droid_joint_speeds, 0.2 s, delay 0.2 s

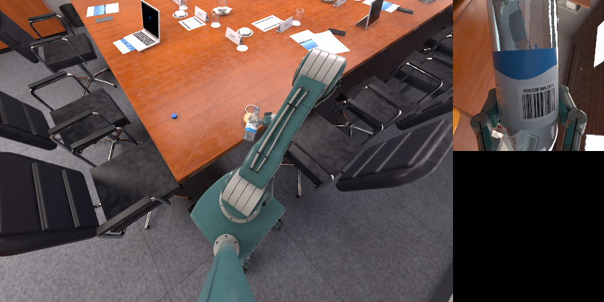R joints 79 51 110 -127 -93 82, 241 -305 101, 68 72 -14, -19 36 91, 48. Camera -14 108 713, 33 -32 -89, -69 -72 0

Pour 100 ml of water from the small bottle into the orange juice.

[-0.08, 0.01, 0.01, 0.09, -0.09, 0.31, 0.44]
